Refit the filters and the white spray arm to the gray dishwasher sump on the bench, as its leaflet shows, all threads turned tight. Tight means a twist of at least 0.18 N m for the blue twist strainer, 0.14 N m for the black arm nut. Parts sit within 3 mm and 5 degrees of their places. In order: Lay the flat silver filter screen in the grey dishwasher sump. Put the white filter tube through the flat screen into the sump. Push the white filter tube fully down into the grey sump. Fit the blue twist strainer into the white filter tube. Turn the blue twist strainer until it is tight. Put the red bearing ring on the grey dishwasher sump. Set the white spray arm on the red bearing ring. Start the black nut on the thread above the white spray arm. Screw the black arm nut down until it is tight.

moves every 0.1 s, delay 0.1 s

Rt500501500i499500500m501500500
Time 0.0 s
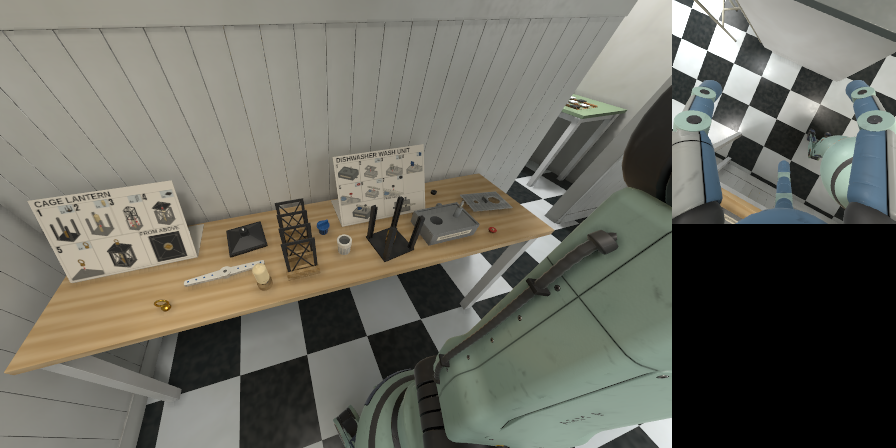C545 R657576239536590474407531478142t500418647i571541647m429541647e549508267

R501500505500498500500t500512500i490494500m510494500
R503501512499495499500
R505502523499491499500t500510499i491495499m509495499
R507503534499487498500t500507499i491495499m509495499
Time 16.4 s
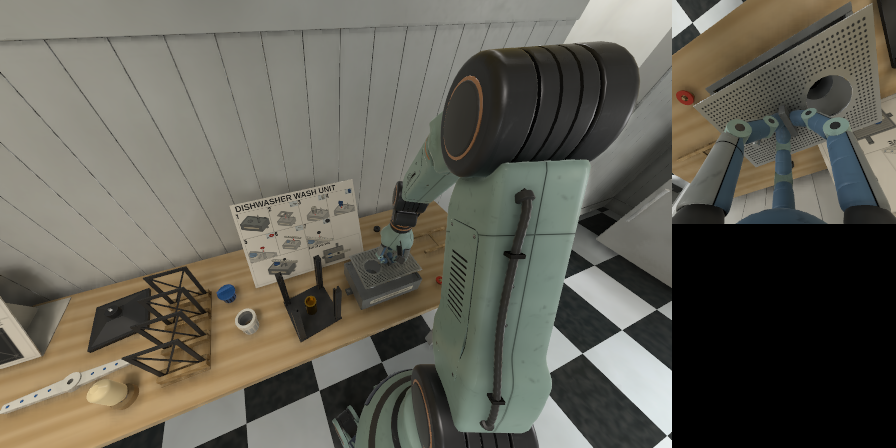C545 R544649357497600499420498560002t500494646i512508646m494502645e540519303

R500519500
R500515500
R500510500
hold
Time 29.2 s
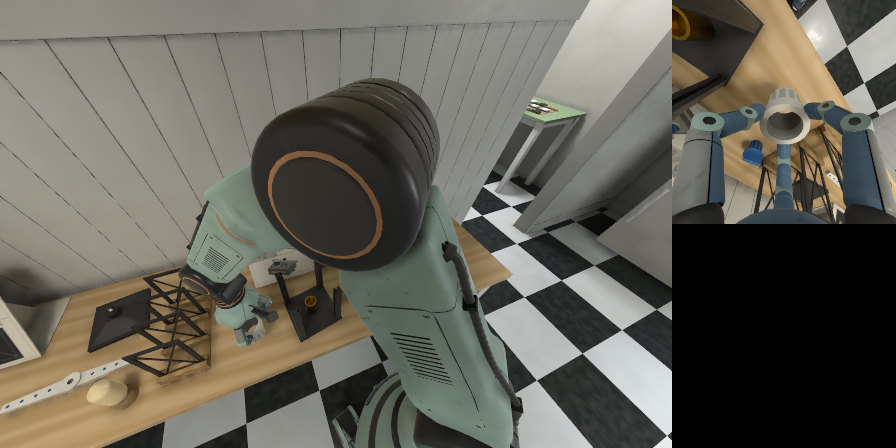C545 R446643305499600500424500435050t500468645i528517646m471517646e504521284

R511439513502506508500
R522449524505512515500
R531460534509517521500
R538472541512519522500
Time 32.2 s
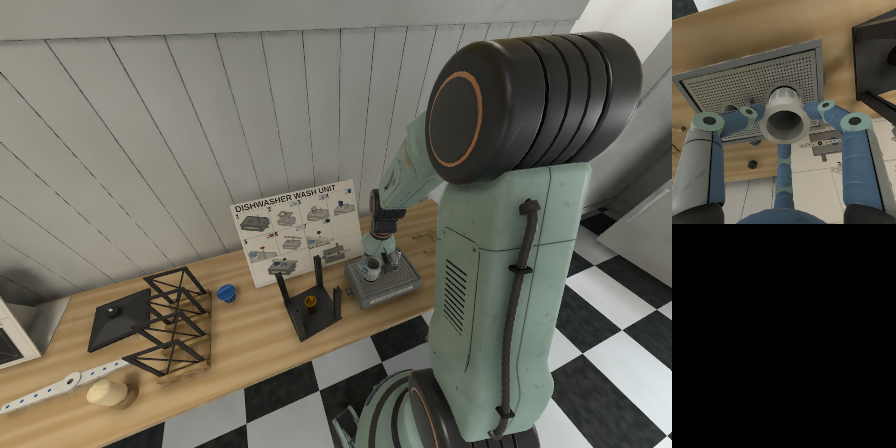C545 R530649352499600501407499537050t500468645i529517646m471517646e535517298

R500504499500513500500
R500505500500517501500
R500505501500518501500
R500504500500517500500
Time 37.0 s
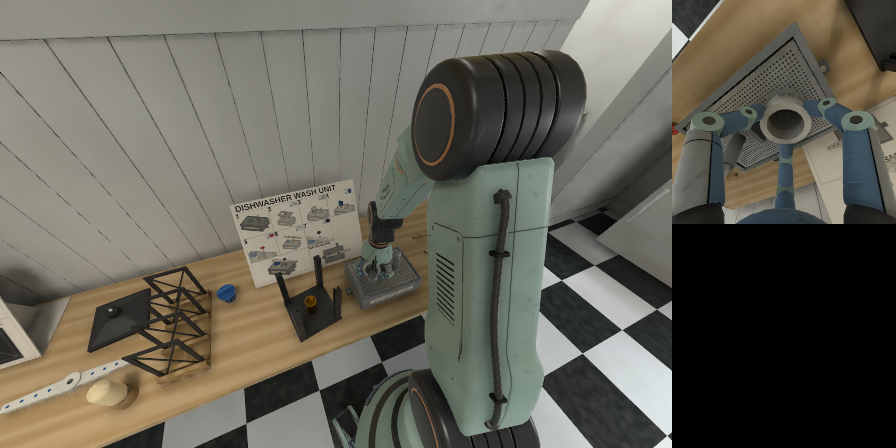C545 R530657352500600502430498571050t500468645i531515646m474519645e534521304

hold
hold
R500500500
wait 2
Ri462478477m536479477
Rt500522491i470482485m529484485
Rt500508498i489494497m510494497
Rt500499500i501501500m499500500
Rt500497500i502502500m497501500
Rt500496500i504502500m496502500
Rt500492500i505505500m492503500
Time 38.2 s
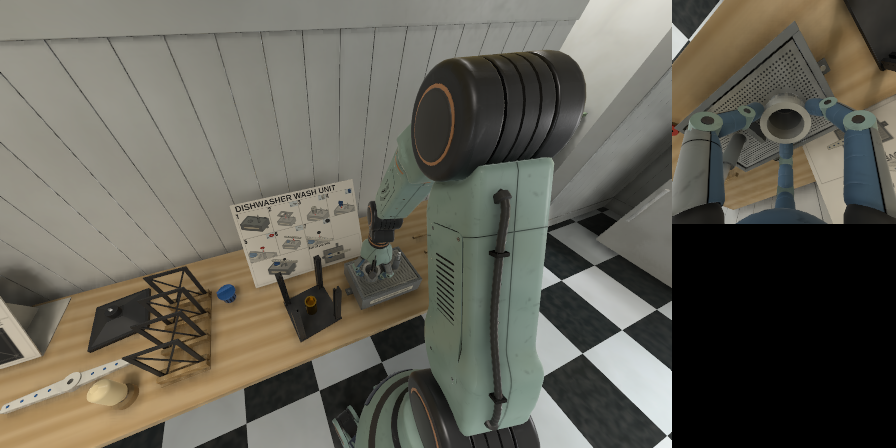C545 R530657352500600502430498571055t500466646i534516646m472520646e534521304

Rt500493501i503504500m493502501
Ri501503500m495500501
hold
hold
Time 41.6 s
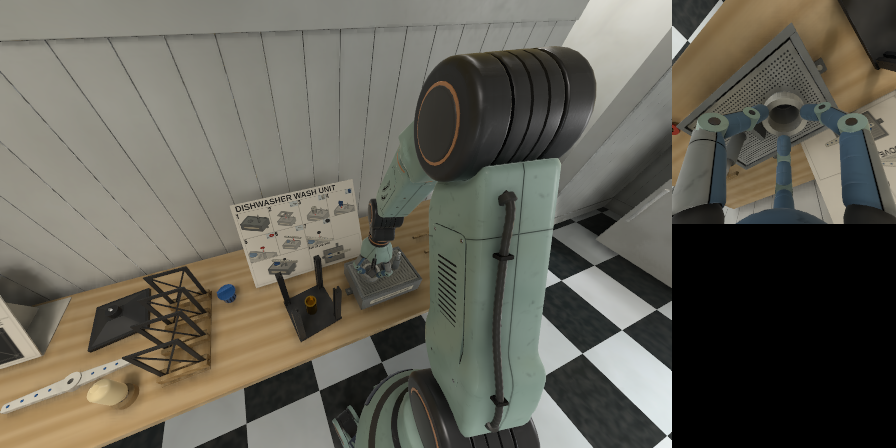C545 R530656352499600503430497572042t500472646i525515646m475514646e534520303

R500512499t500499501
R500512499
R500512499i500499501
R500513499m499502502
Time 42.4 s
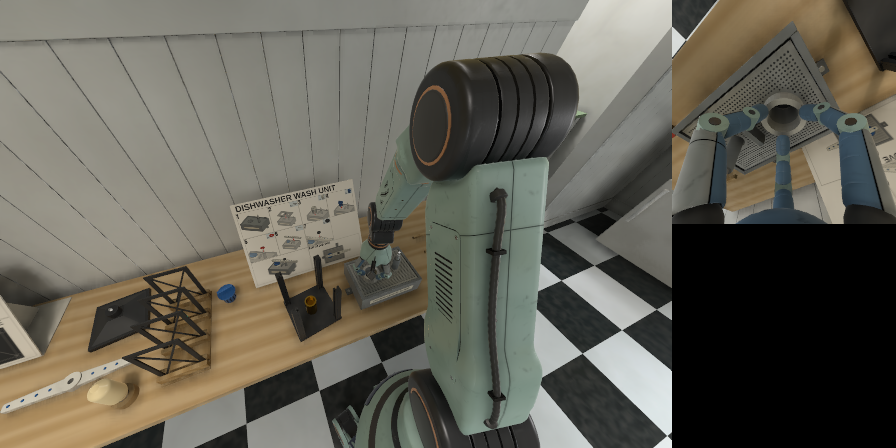C545 R530658352499600503430497571042t500471647i525514647m474514647e534521305

Rm501499499
hold
Rm500499499
R501501499t500500499i502500500m500499499
R501496499
R501491499
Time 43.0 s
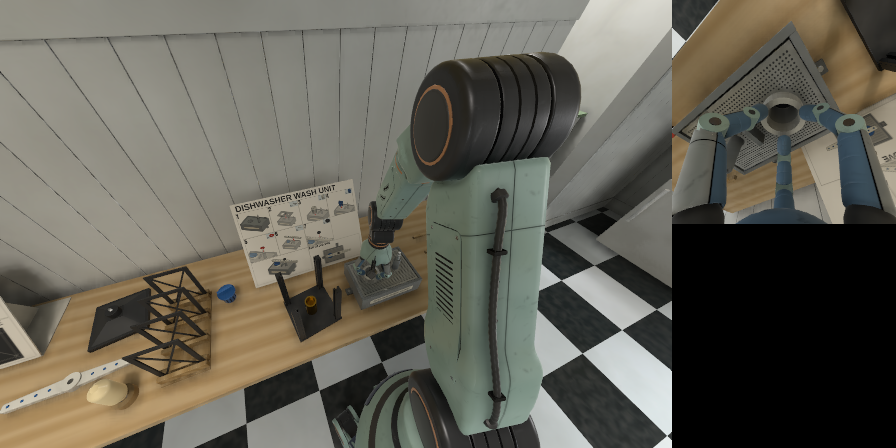C545 R530658352498600502430497572042t500471647i524515647m475515647e534521305

R500490499
R500493499i499500500
R500496500
hold
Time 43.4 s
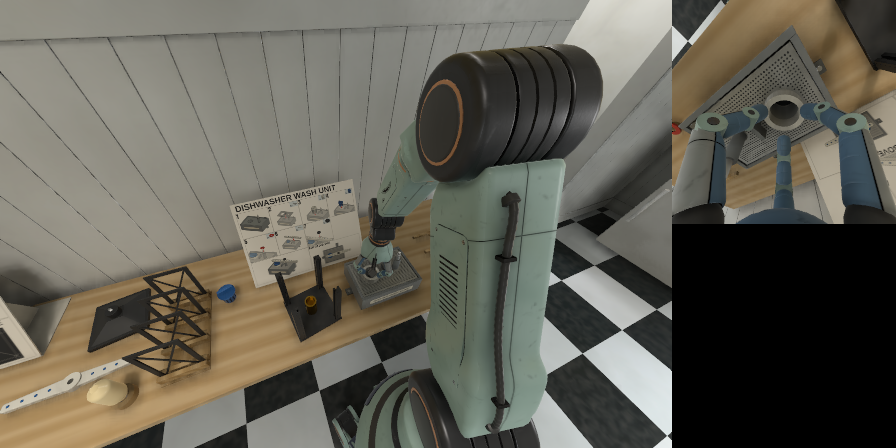C545 R530654352499600502430498571043t500471646i526515647m475514646e535519302

hold
hold
R500492500
R498483500501499500500i499499499
R492473501504494500500t500505499i491495497m508495498
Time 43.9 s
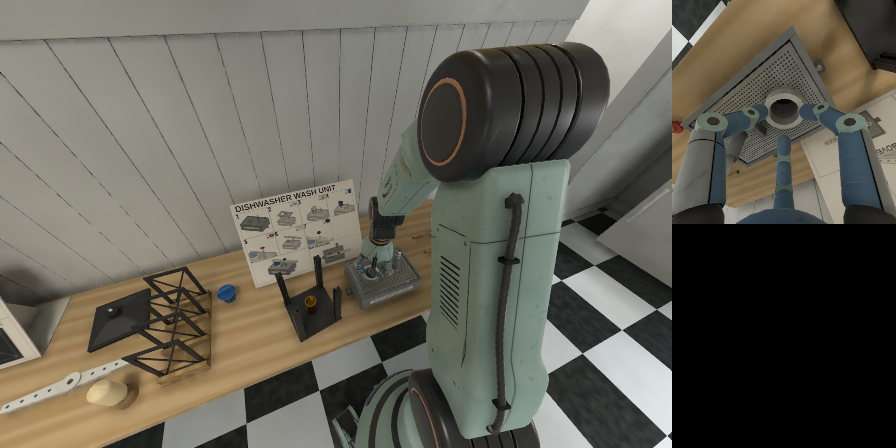C545 R530653352499600502430498572042t500471646i525515647m475514646e535519300

R484468502508487500500t500502500i499499500m502499500
R472468503515479500500t500508498i490494496m511494496
R462471504521471501500t500499501i503502501m498501501
R455471505525467501500t500498501
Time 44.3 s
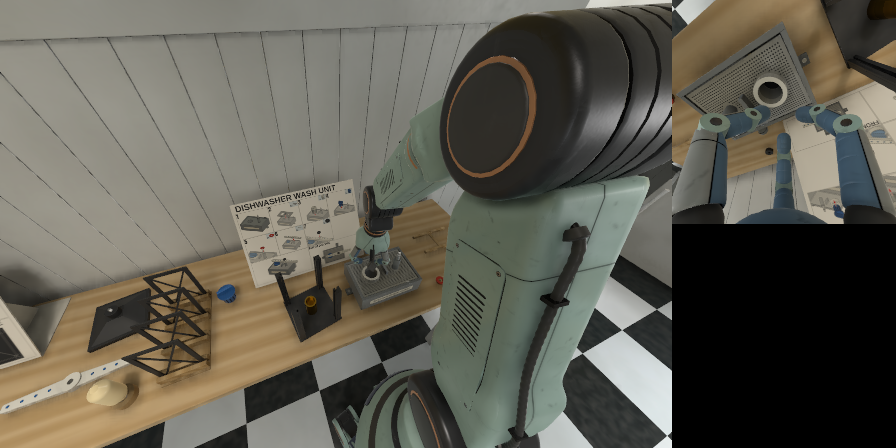C545 R523640353497599515418489556031t500475645i520511645m480511645e535513287

R451471506527465500500
R451472507528466500500
R450473506528468500500m499501500
R447475501528467498500
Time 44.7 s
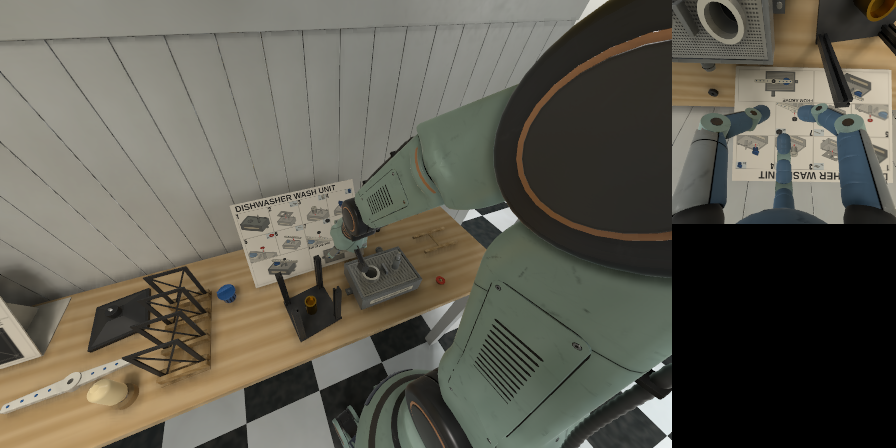C545 R502627357481586547403478502037t500473646i523514646m477513646e537509273

R442477495528465495500
R440483487525464491500
R440490480522463488500
R440498475518462484500
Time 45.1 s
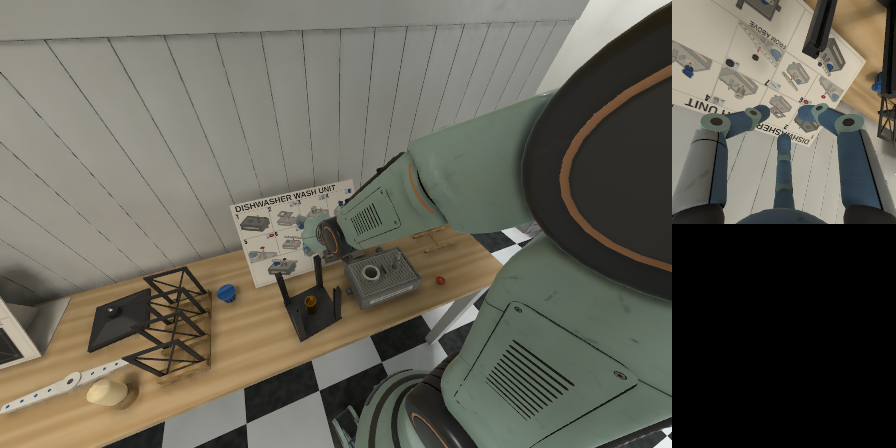C545 R478617356459567561415495448038t500473646i523514646m477513646e537509271

R441505473514462480500
R441513476509462476500
R441520481504463472500
R444527488499466470500
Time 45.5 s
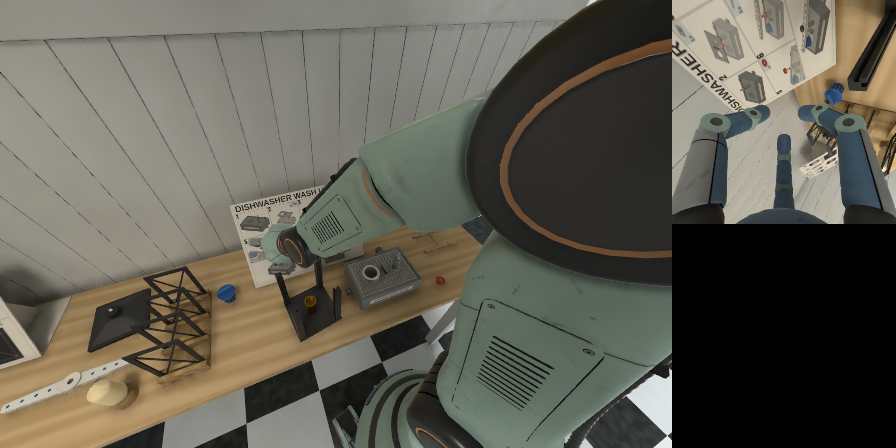C545 R453619345446569548459529413038t500473646i523514646m477514646e531511276

R445532491495467468500
R446534491492468469500
R449534494491469470500
R456532496491473474500
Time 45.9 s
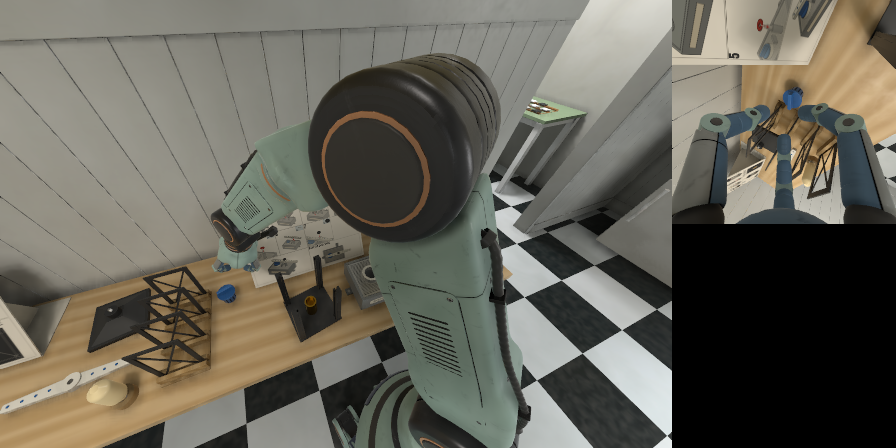C545 R430632340467592520520528406038t500473646i523514646m477514646e509521289

R463529497492478478500
R474529498494484485500
R483529499496490491500
R492524499498495496500
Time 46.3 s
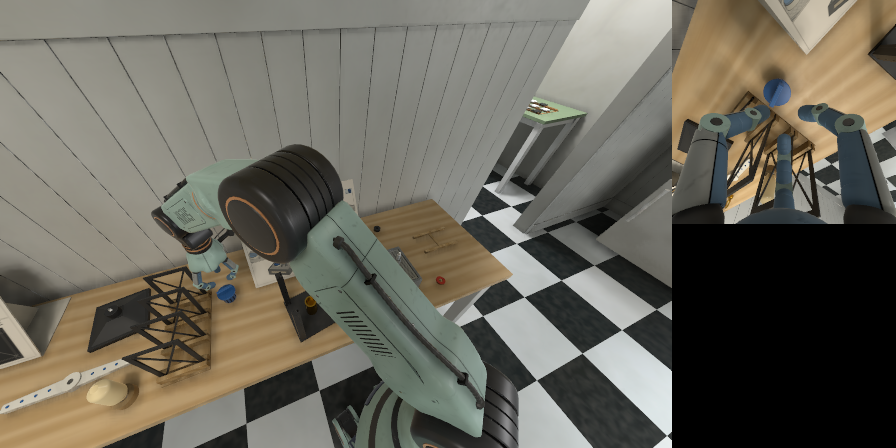C545 R415646338496600502556504417038t500473646i523514646m477514646e485542299

R497517500499498499500
R499508501
hold
hold
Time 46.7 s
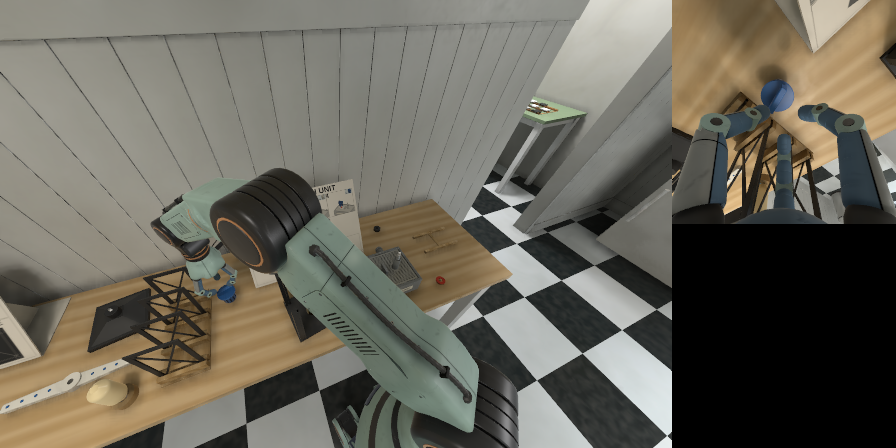C545 R413653338500600500560500420038t500473646i523514646m477514646e480549301

R499507501
R498514502500501500500
R497519503
R497520503501501500500
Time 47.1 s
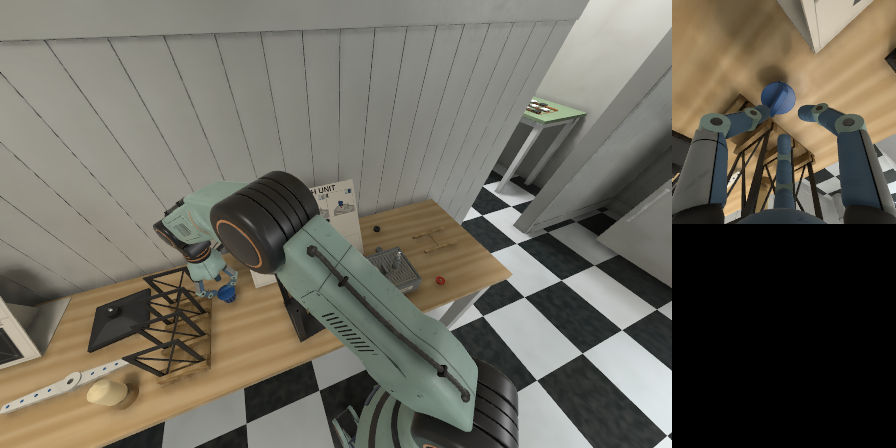C545 R412656338500600500560500420038t500473646i523514646m477514646e479551301

R498520502
R499517501
R500513500
R500508500
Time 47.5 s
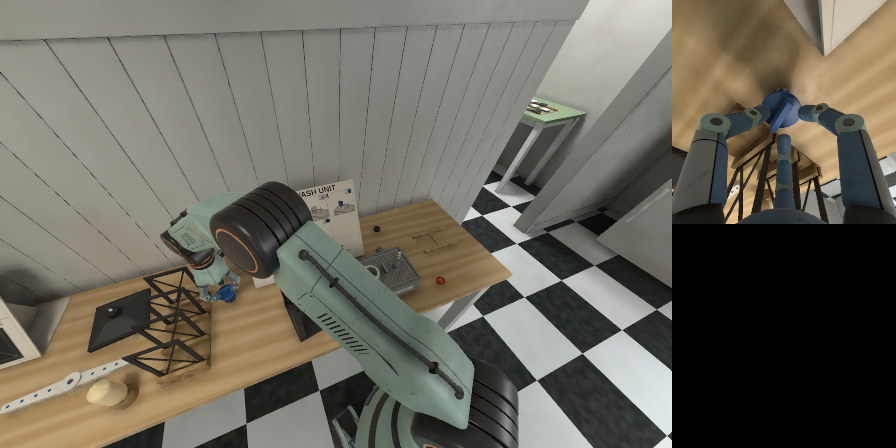C545 R412664339500600500559500419038t500473646i523514646m477514646e476556303

R500504500
hold
R500500500
hold
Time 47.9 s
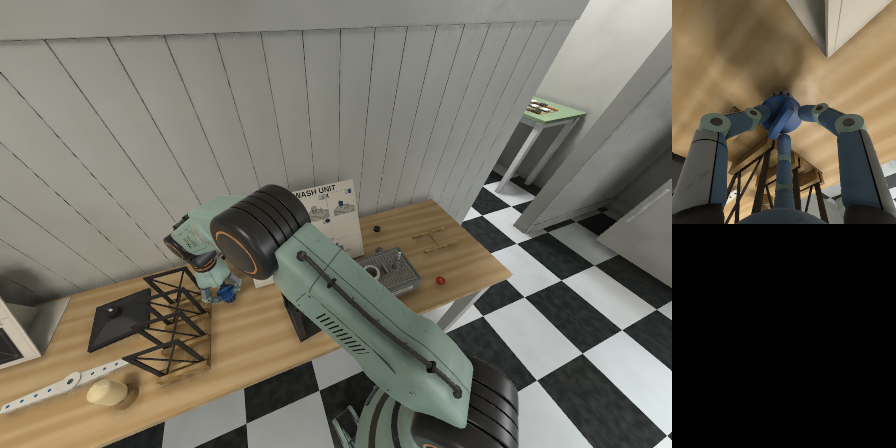C545 R412667339500600500559500419038t500473646i523514646m477514646e476557303

Rt500504500i497498500m504498500
hold
Rt500505500i497498500m504498500
Rt500504500i497498500m504497500
Rt500504500i497498500m504497500
Rt500504500i496498500m504497500
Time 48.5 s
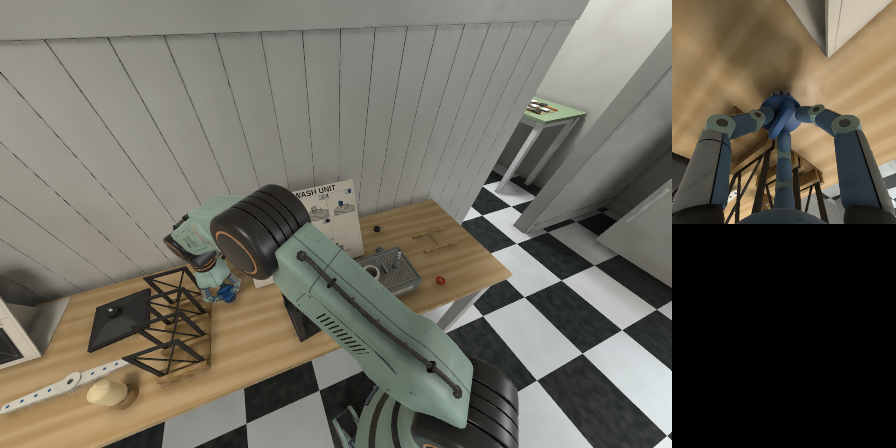C545 R412667339500600500559500419029t500478646i520512646m481511646e476557303

Rt500504500i496498500m504498500
Rt500504500i496498500m504498500
Rt500504500i496498500m504498500
Rt500505500i496497500m504497500
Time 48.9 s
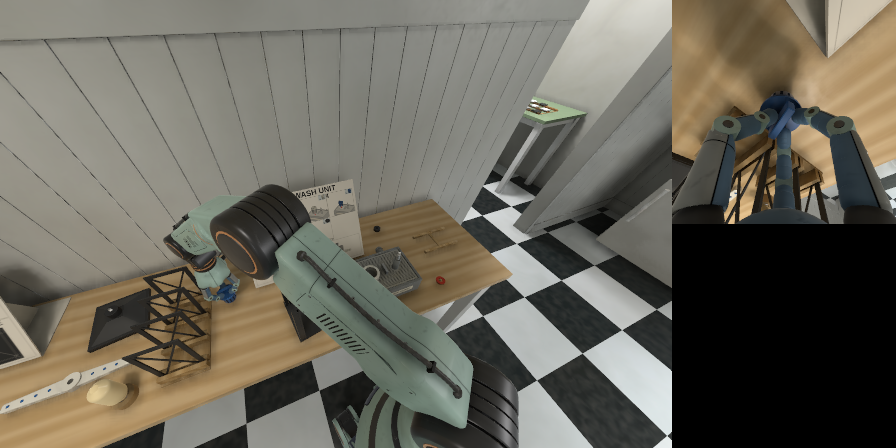C545 R412667339500600500559500419018t500483646i515509646m486508647e476557303

Rt500499500i496497500m500499500
Ri496497500
Ri495496499m500500499
Ri495496499
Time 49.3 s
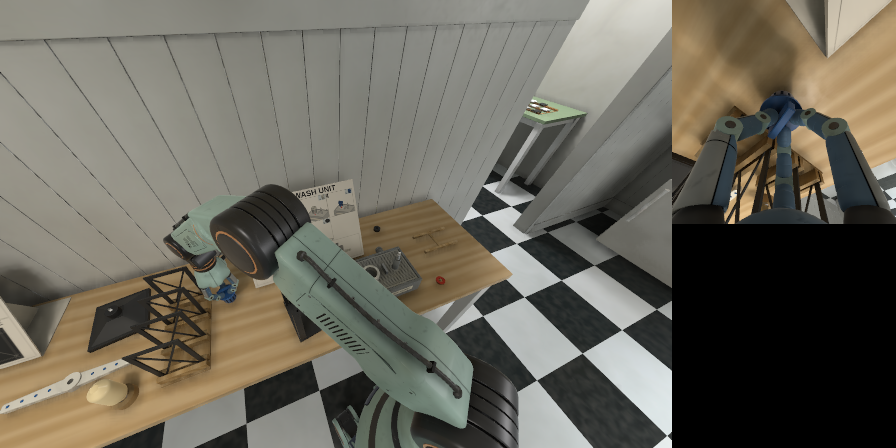C545 R412667339500600500559500419015t500483647i512508647m487507647e476557303

Ri497498500
Rt500513494i486491491m515491492
Rt500525486i473484478m528484479
Rt500532478i467479465m533480469
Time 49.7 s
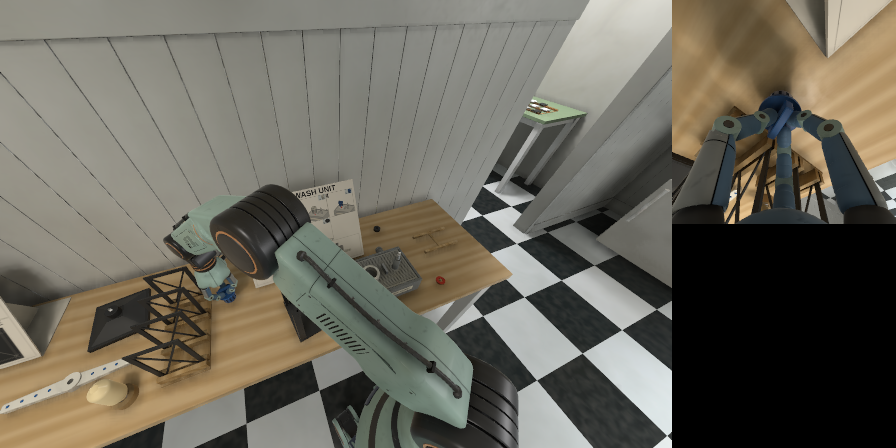C545 R412667339500600500559500419009t500484647i507506647m490506645e476557303

Ri470479469m528481473
Rt500530480m530481471
Ri469479468
Rt500529481
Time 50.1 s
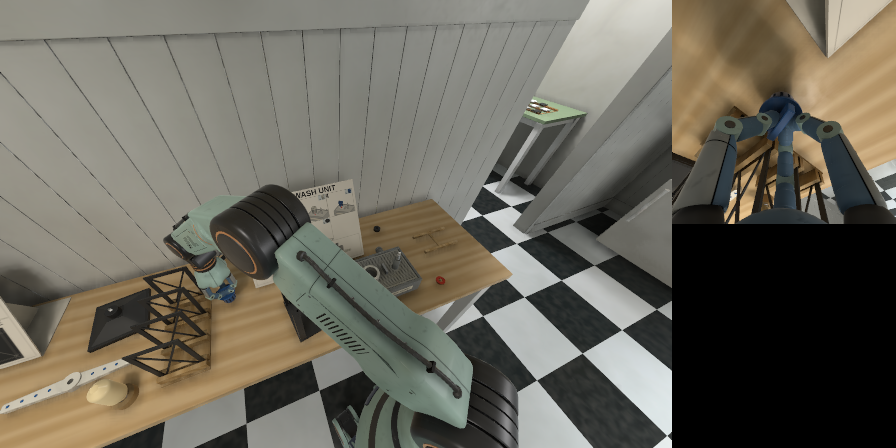C545 R412667339500600500559500419003t500486645i505506645m494506643e476557303

hold
R500499500
R500491500
R501482500
R504470500501500502500
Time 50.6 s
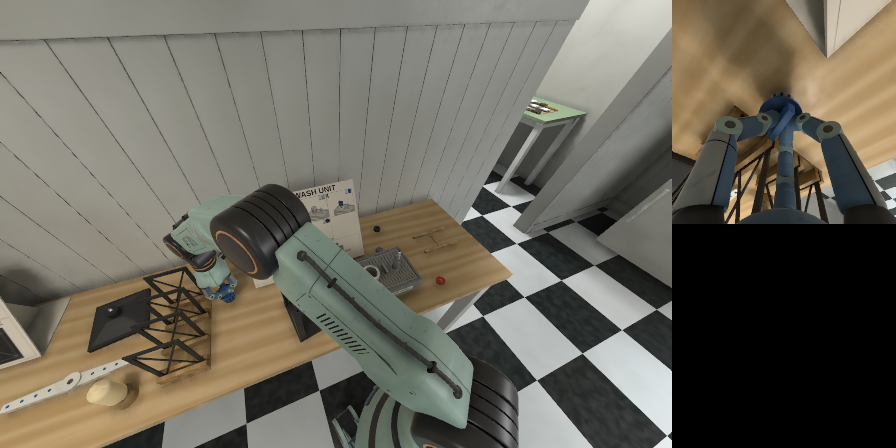C545 R412665339500600500559500419003t500486645i504506645m494506643e476556303

R508460500502501504500
R519455501504503510500
R529455502507504516500
R539461503511505520500
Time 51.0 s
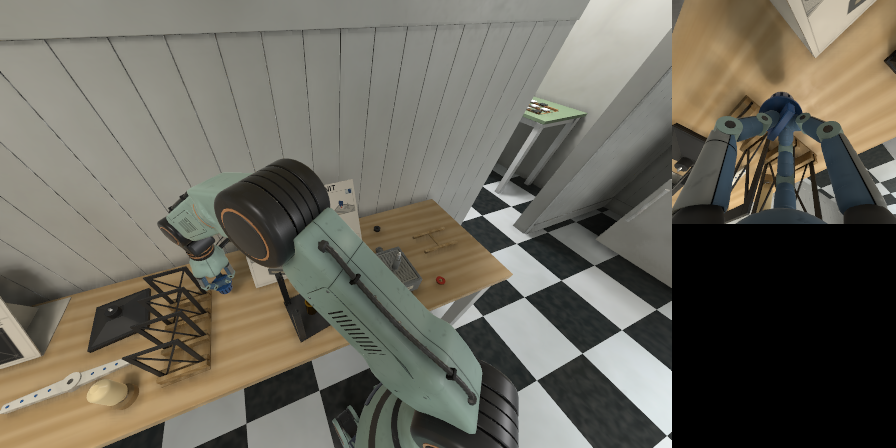C545 R415650339492600504557508418003t500486645i504506645m494506643e486542299

R544470503513507522500
R547476503515508523500
R547480503515508523500
R551481506516509521500
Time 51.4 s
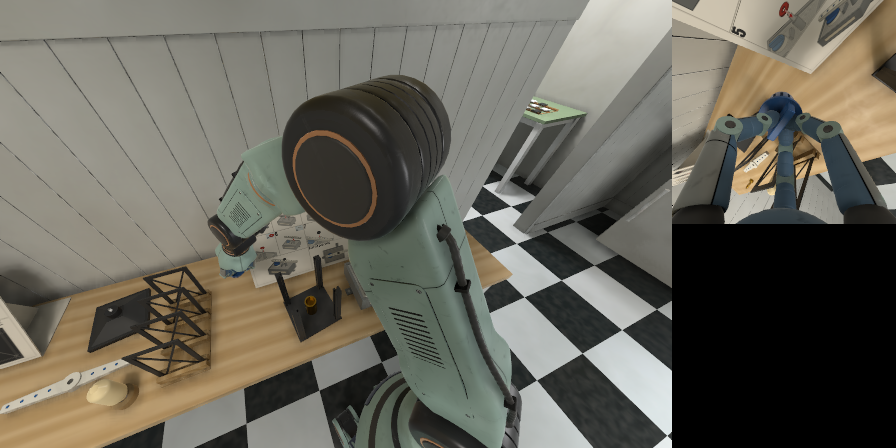C545 R430636341466591522544536418003t500486645i504506645m494506643e509521289

R556482512516511518500
R558485519514512512500
R557488524510513507500
R557492528505514501500
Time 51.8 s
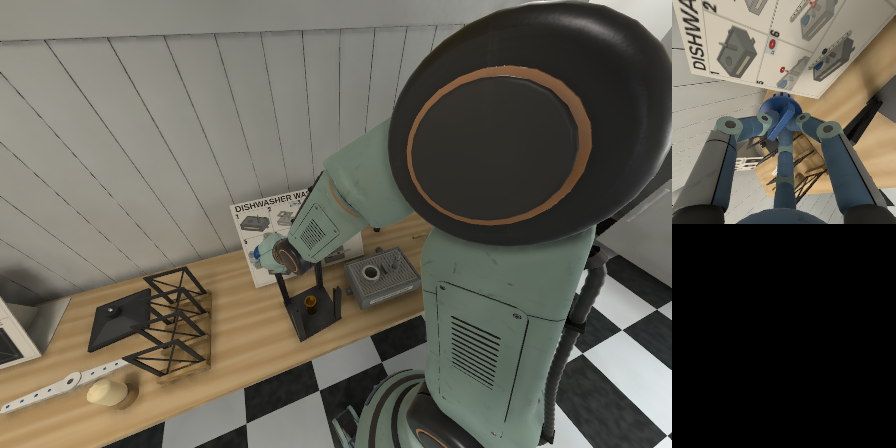C545 R455627347446568550515566426003t500486645i504506645m494506643e526513281

R558496528500515497500
R559500522494515492500
R559505513487514489500
R560509504480514487500
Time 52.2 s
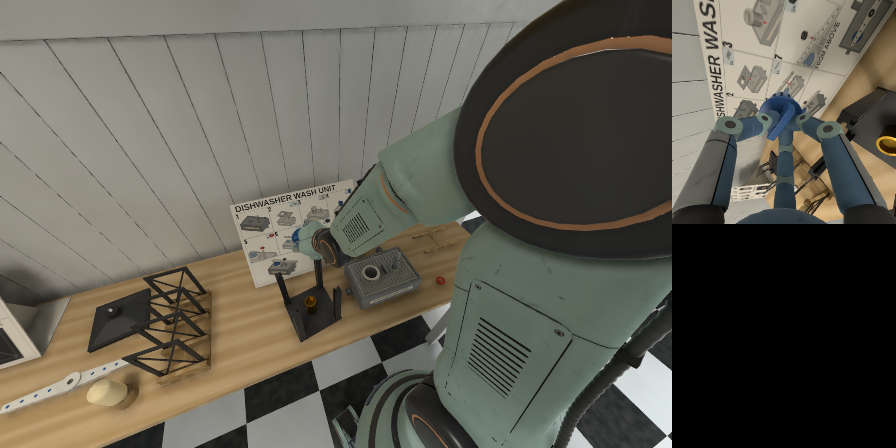C545 R481624357460569561501567425003t500486645i504506645m494506643e534510277

R562512498475515486500
R563513494471515486500
R562514493470516488500
R556516492472516490500
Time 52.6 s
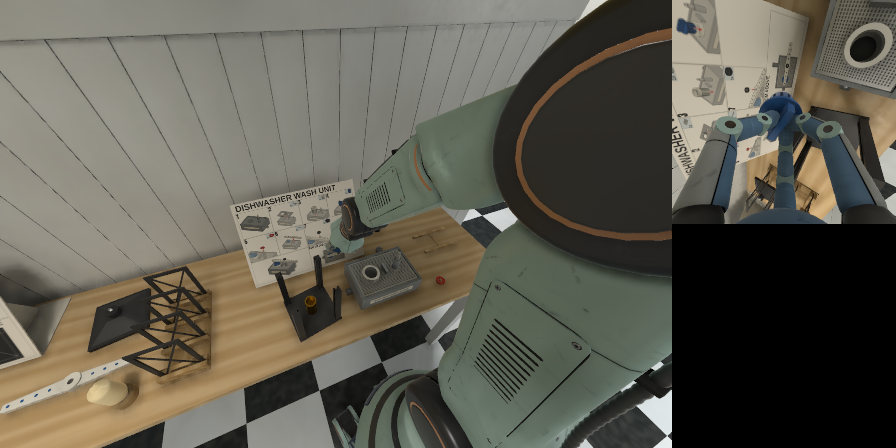C545 R507629356485591539494538408003t500486645i504506645m494506643e537510275

R548517493475514492500
R533522495481510495500
R520526497488507497500
R510522499494504498500
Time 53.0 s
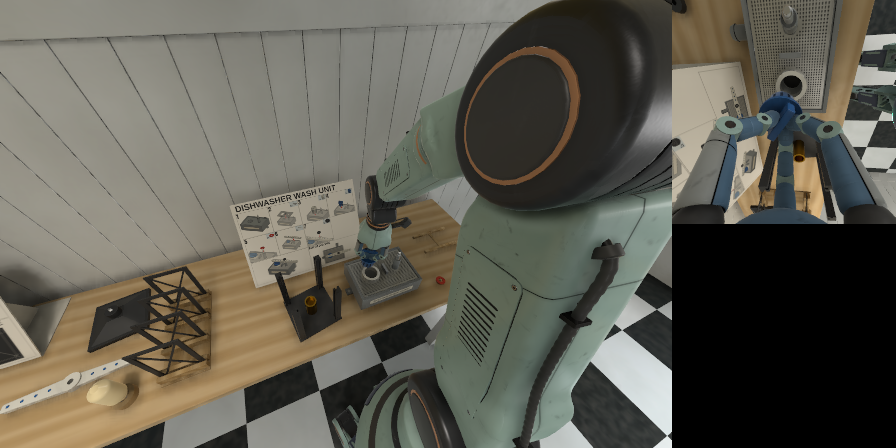C545 R527637351499600506477506403003t500486645i504506645m494506643e536513287

R504514500
R500507500
hold
hold
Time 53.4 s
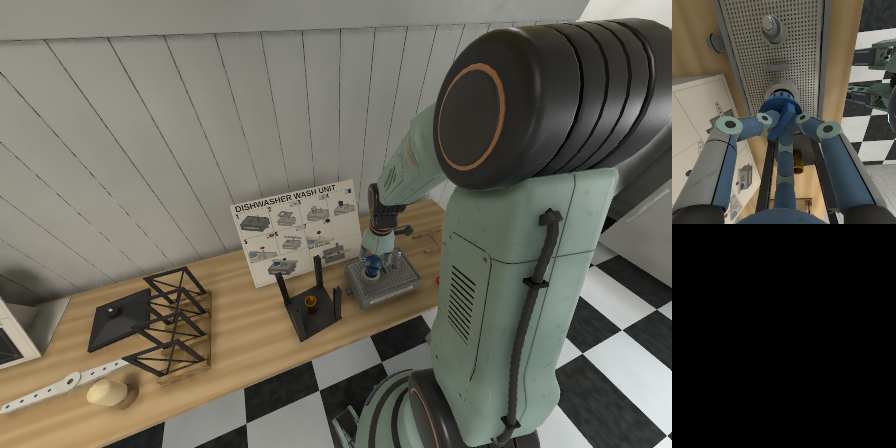C545 R530644351501600501474501404003t500486645i504506645m494506643e535515294

hold
R500501500500500501500
R501503500
R501505500499500501500
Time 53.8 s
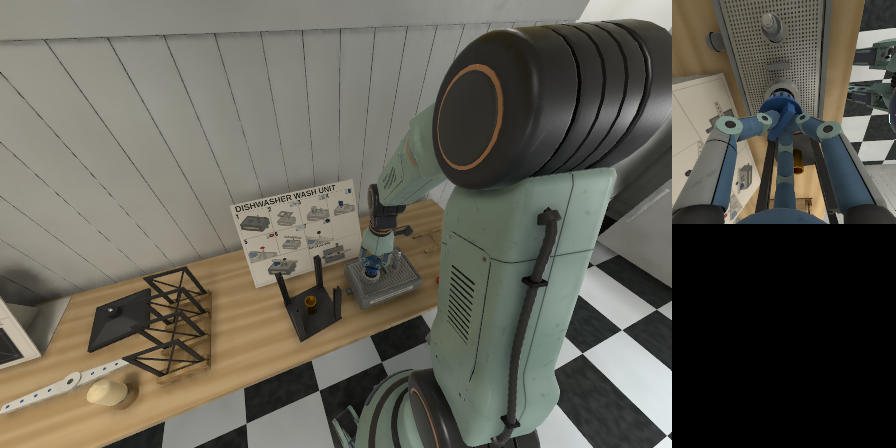C545 R530645351500600501474501403003t500486645i504506645m494506643e535515294

R500506500499500501500
R500506500500500501500
R500506500
R500506500
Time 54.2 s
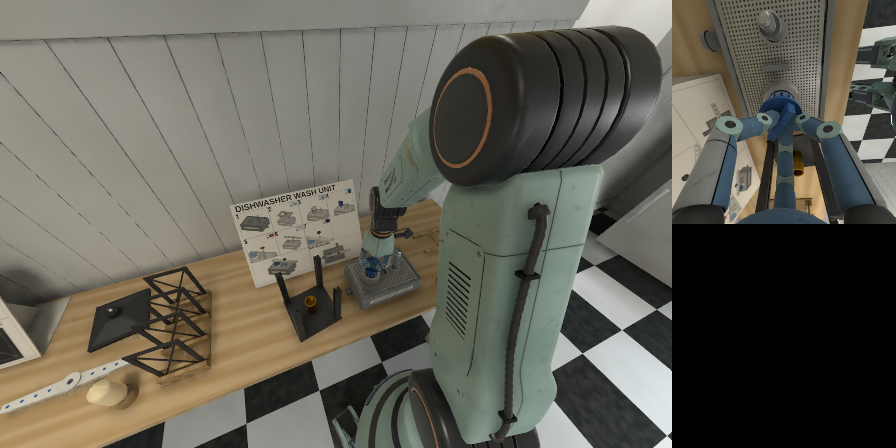C545 R530647351499600500474500404003t500486645i504506645m494506643e535516296

R500505500
R500505500
R500506500
R500506500
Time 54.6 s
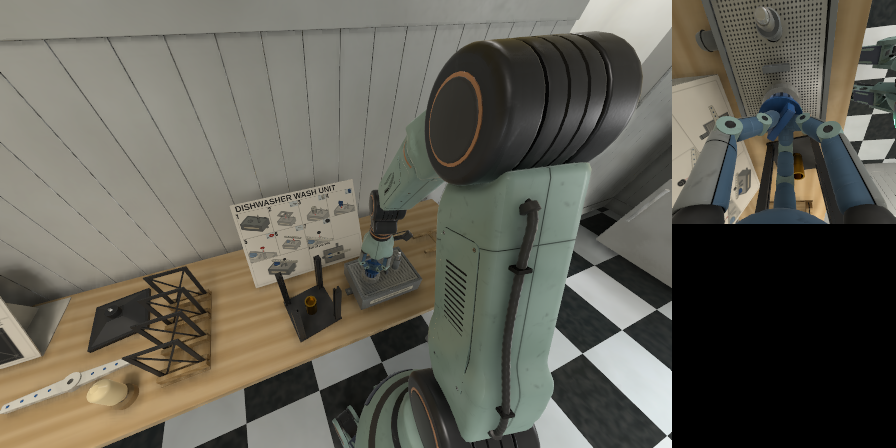C545 R530649351499600500474500404003t500486645i504506645m494506643e535517298

R500505500
R500505500
R500506500
R500506500
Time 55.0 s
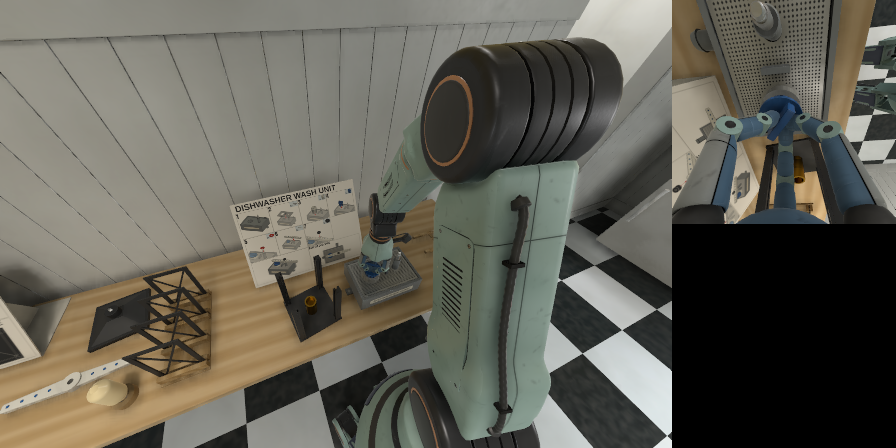C545 R530652351499600500474500404003t500486645i504506645m494506643e535518300

R500505500
R500505500
R500506500
R500506500
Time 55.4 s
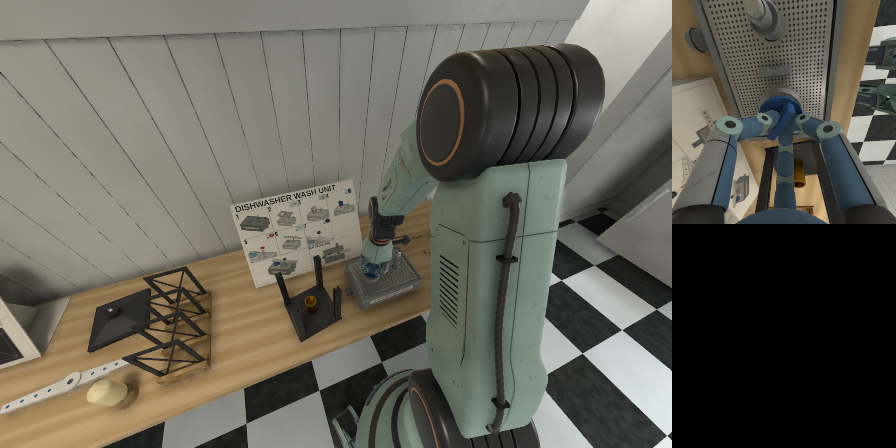C545 R530654351499600500474500404003t500486645i504506645m494506643e535519302

R500505500
R500504500
R500500500
hold
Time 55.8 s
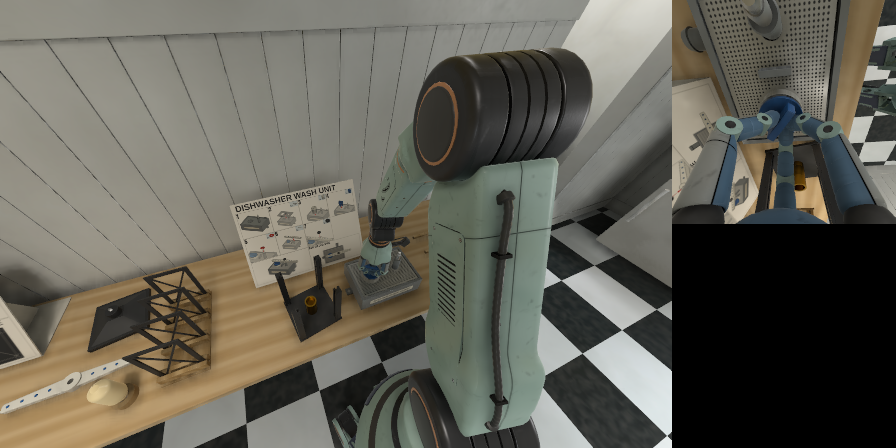C545 R530656351499600500474500403003t500486645i504506645m495506643e534520303

hold
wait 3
R500500500500522501500
R499500500500544501500
R499500500499552501500
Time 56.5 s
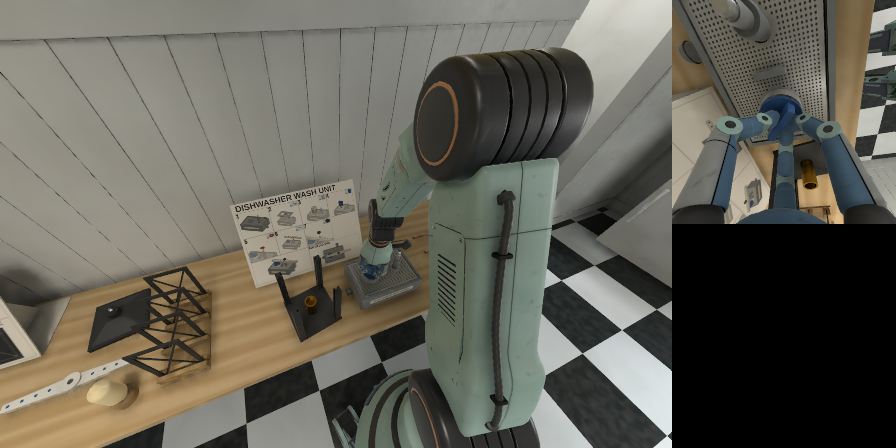C545 R530656351499600501454500411003t500487645i504506645m495506643e535520303

R499500501499554501500
R499500501499554501500
R499500501499553500500
R499500501499553501500
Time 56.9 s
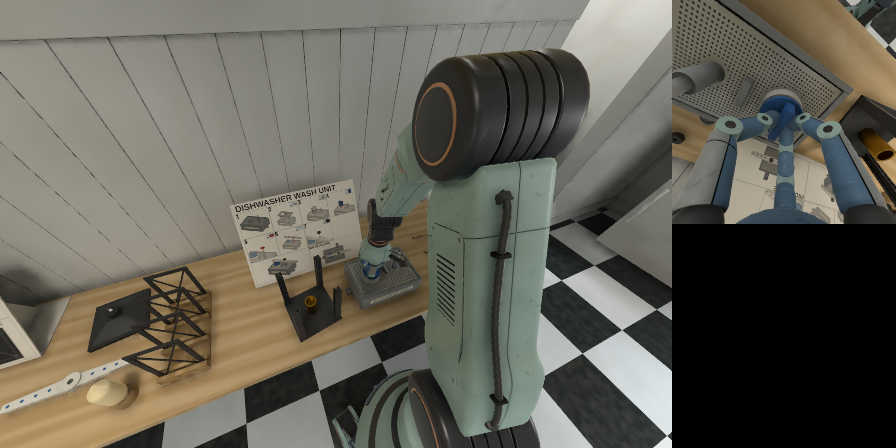C545 R529656351499600500404499471003t500487645i504506645m495506643e534520303

R500500501500554501500
R500500501500554501500
R500500501499553501500
R501500501499553501500
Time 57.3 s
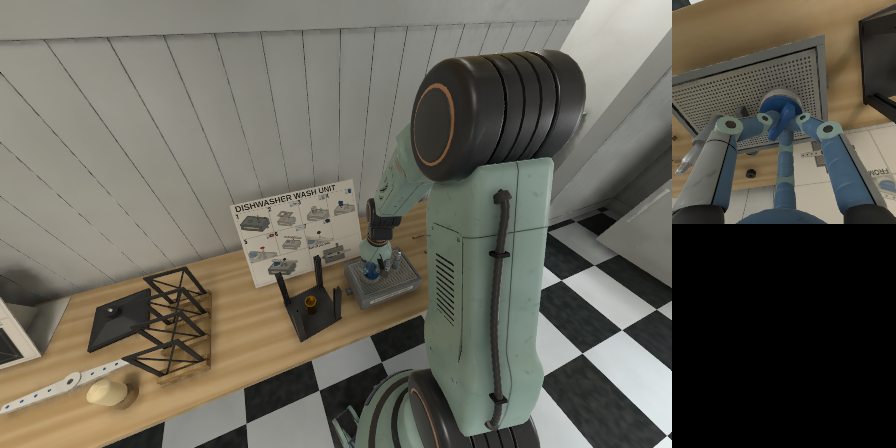C545 R529656352499600501412499548003t500487645i504506645m495506643e534520304

R501500501499553501500
R501500501500553501500
R501500501500553501500
R501500500499553501500
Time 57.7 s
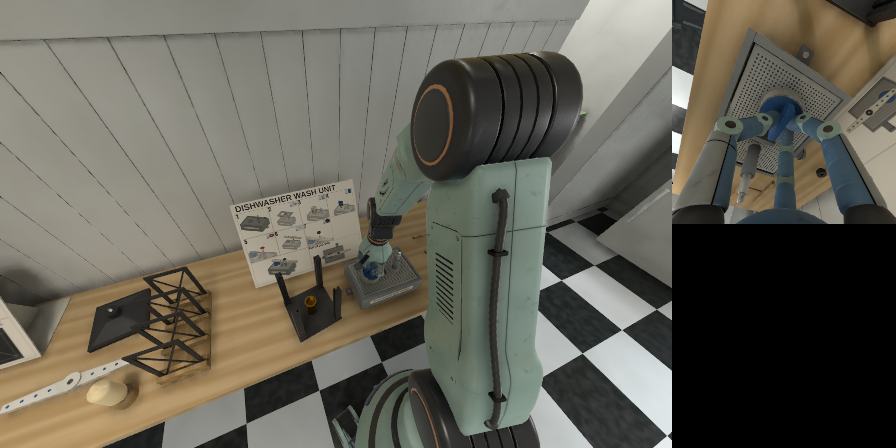C545 R529656353499600501472499596003t500487645i505506645m495506643e534521304

R501500500499554501500
R501500500500553500500
R501500499500554500500
R501500499500553501500
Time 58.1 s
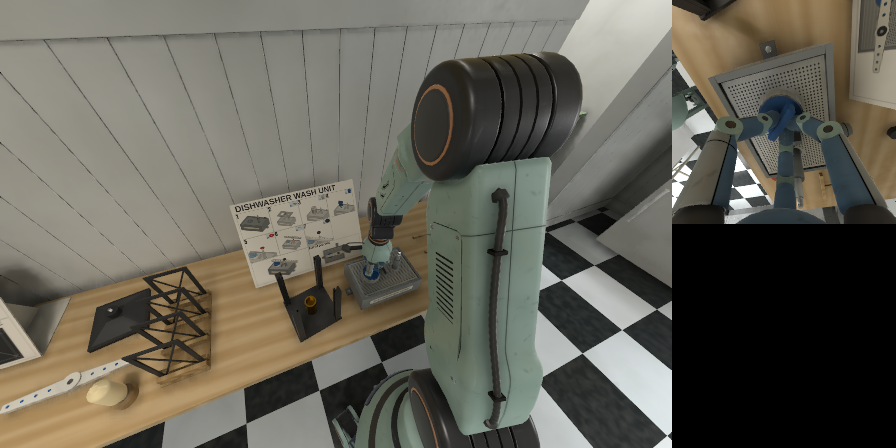C545 R530656353499600500549500587003t500487645i504506645m495506643e534521305

R501500499499553501500
R501500499499554501500
R501500499500554501500
R501500498500553500500
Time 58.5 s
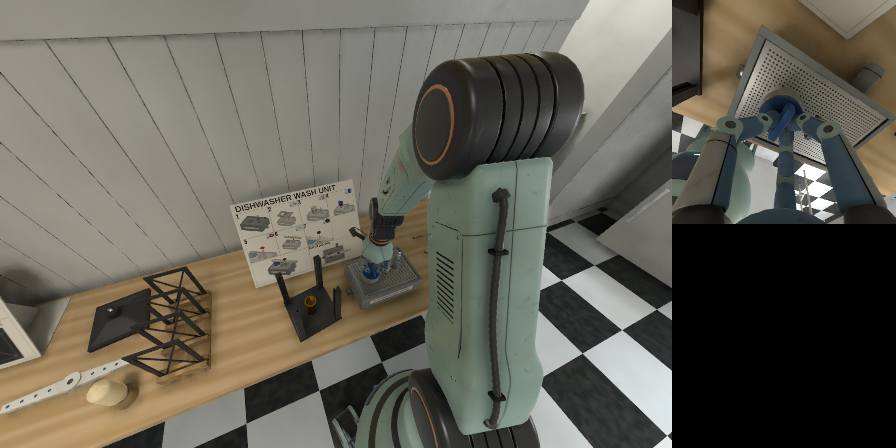C545 R531656353499600500594501535003t500487645i505506645m495506643e535521305

R500500498499553500500
R500500498499553501500
R500500498500550501500
R500500499500532500500
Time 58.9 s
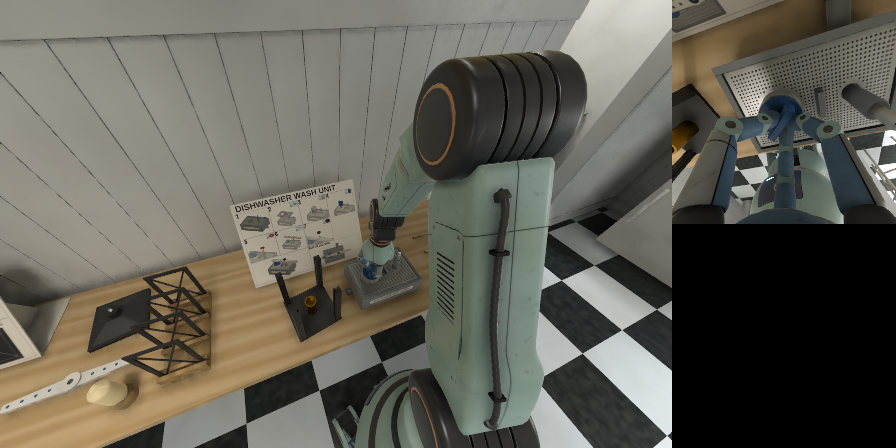C545 R531657352499600500586501450003t500487645i505506645m495506643e535521304

R500500500500512500500
hold
R500500500
Rt500522487i475483478m523484480
Rt500508496i490493494m509494494
Rt500499500i501500500m499500500
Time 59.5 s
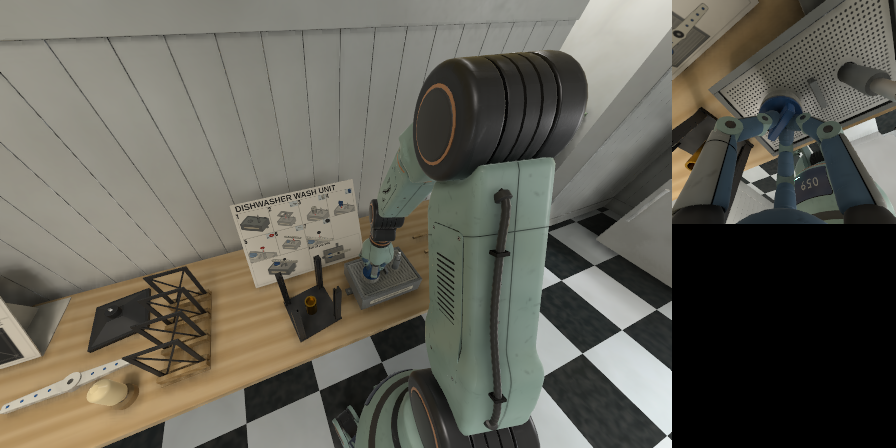C545 R531657352499600500575501434004t500486645i505506645m495506644e535521304

Rt500497500i502501500m498501500
Rt500496500i504502500m496502500
Rt500483500i518508500m484508501
Rt500477500i527512500m475512502
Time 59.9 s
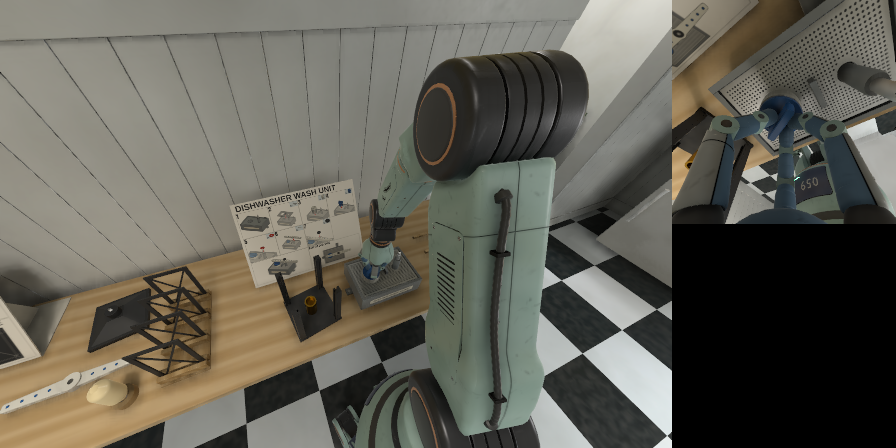C545 R531657352499600500575501434013t500481646i508509645m491509644e535521304

Rt500485501i522510501m479509502
Ri515507501
Ri505502501
Ri501500500
